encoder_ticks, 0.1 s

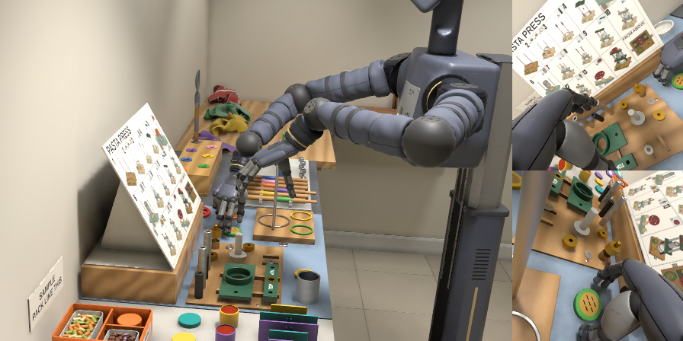R joints 68 27 -93 84 71 -38 0, 556 -5 830, 1 1 -100, 49 87 1, 66, tips 15 7 124, 24 87 126, 6 87 125, -10 40 66, -22 39 59. L joints 89 63 -94 127 54 -68 64, 493 213 1004, 0 0 -100, -99 13 0, 96, tips 15 12 123, 21 -106 124, 4 -106 125, -13 -107 122, -28 -104 102. Torso joints 721. Base. Camera 651 1634 1521, -9 -95 -31, -100 7 6
2822,2351,992,3004,2860,1613,2046,66,15,7,124,24,87,126,6,87,125,-10,40,66,-22,39,59,3064,2766,981,3492,2665,1277,2779,96,15,12,123,21,-106,124,4,-106,125,-13,-107,122,-28,-104,102,721,0,0,2048

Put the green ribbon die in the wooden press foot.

2807,2344,989,2986,2855,1627,2037,66,15,6,124,24,87,126,6,87,125,-10,40,66,-21,39,59,3063,2766,981,3492,2664,1277,2779,96,15,12,123,21,-106,124,4,-106,125,-13,-107,122,-28,-104,102,721,0,0,2048
